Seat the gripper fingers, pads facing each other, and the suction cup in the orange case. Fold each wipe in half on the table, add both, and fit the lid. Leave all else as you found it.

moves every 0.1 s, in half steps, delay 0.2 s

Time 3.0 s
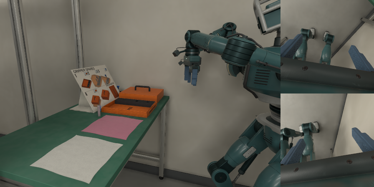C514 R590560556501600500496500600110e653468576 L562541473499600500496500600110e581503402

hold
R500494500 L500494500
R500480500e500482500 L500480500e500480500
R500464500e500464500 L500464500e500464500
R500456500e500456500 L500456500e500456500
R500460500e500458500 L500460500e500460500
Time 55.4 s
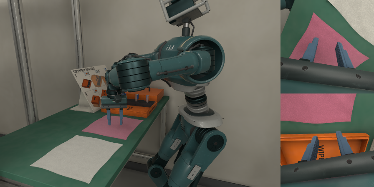C514 R468583504497600495400497507042e484520582 L471585441500600500400500491042e495518371

R498506467503486497500
R499502487501494498500
hold
hold
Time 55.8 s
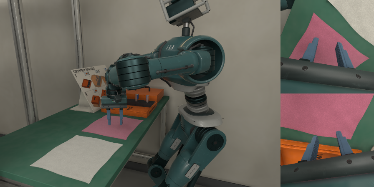C514 R467585493500600500400500492042e475521568 L471585441500600500400500491042e495516371

hold
B500503494
B501509485
B502516474
B503522464
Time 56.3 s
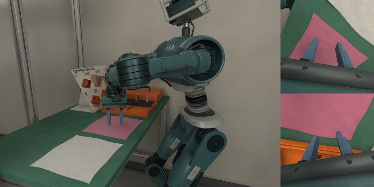C514 R467585494500600500400500492042e475521568 L471585441500600500400500492042e495516371

B503527455
B504530449
B505533445
B506534443
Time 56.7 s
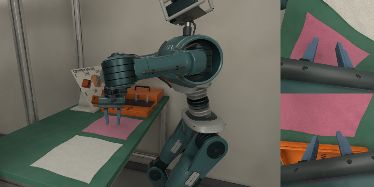C514 R469585494500600500400500502042e485521567 L468585442500600500400500502042e484516370

B505534443
B505533444
B504530449
B504527455
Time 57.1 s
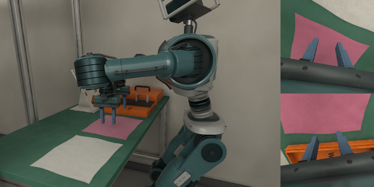C514 R472585495500600500402500519042e500521564 L462585443500600500402500519042e466516370

B503522462
B503517471
B501510482
hold
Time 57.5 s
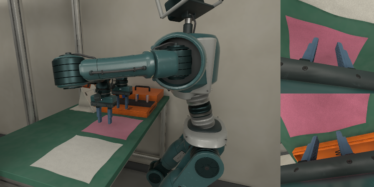C514 R475585495500600500406500533042e513521560 L458585446500600500406500533042e451516372

hold
hold
hold
hold
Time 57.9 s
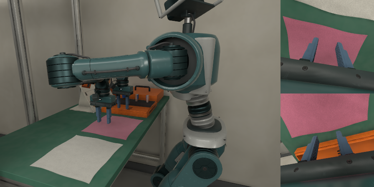C514 R476585496500600500407500536042e515521559 L457585447500600500407500536042e448516373

hold
R500528496 L497526490
R500554494 L496550483
R500562496 L495560485
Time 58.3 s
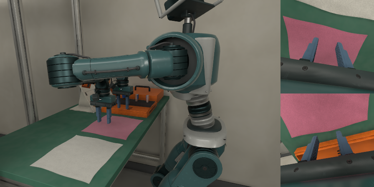C514 R476585496500600500407500536042e515521559 L457585446500600500407500536042e448516373

R499554497 L497552492
R500542500 L501540496
R500526500 L500526500
R500512500 L500514500
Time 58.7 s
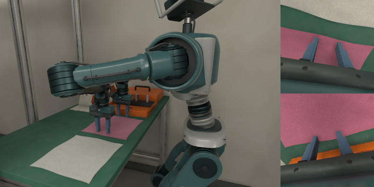C514 R476598495501600500407501536042e515528557 L456597444500600500407500536042e449522372

L500512500
R500508500500500500500
hold
hold
R502508501500500500491 L499510502501500498492
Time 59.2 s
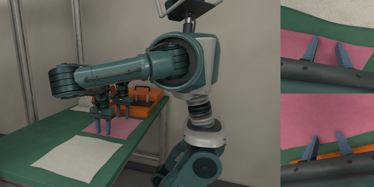C514 R476599495500600500407500536042e515529557 L456598444499600500407499536042e449523372

R501508503500500500490 L501508503501500498490
R500508504500500500490 L503508503500500500490
R500508504500500500490 L503508503498500499490
R500506506500500500490 L503506503499500497490
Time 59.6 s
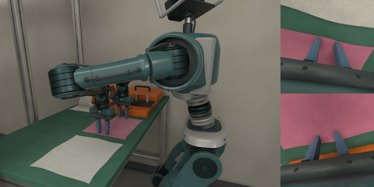C514 R476599495500600500407500536032e515529557 L456598444500600500407499536033e449523372

R500506506500500500490 L500506504501500498490
R501506507500500500490 L503506503501500498491
R502506505500500500493 L505506504500500500493
R501506507500502500494
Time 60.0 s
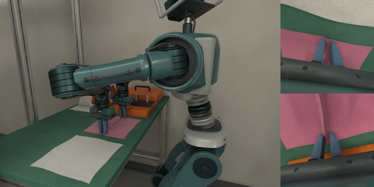C514 R476599495500600500406500535011e516529557 L456598445500600500407500536010e449523373

R501506507 L503504503501500498495
R501502507 L503502503
R501498507503500499500 L503498503
R500486504 L503486503
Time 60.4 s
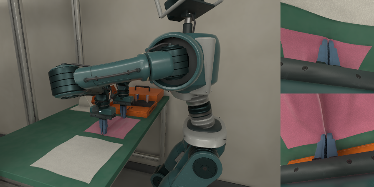C514 R476599495499600499407500536003e516529558 L457598445500600500406500535002e449523373

R500474500 L500474500
R500478500 L500478500
L500492500
hold
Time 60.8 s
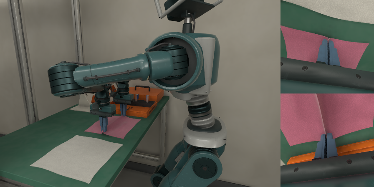C514 R477596496500600500407500536003e516528558 L457594445500600501406500535002e449522373

hold
hold
R504474500 L503474499
R508446497 L506446496
R510432497e498462506 L509430495
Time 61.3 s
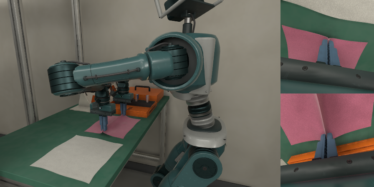C514 R477595496500600500407500536003e516527559 L457594445500600500406500535002e449522373

R510428497 L510430496
R510424497 L508426497
R507432499 L505430498e499460497
R492462503 L490462503
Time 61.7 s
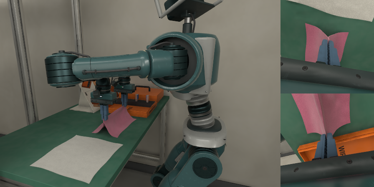C514 R478579495500600500407499536003e516520560 L459578444500600501406500535002e449515371

R475498509 L473498509
R460528514 L462530515
R452544518 L454546518
R451550519 L452550518
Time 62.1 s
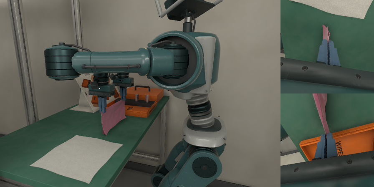C514 R475574496500600500407500536003e516516560 L456572446500600500406500535002e449510371

R452552518 L452550518
R452552518 L452552518
R452552518 L453552520
R452550518 L453550520
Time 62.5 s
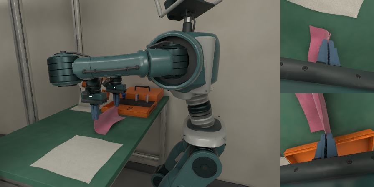C514 R465585500500600500407500536003e514521558 L445583449501600500406500535002e448515375

R455548516 L454548518
R463538513499500502500 L465538512
R475526509 L477526508
R487510506 L488512504
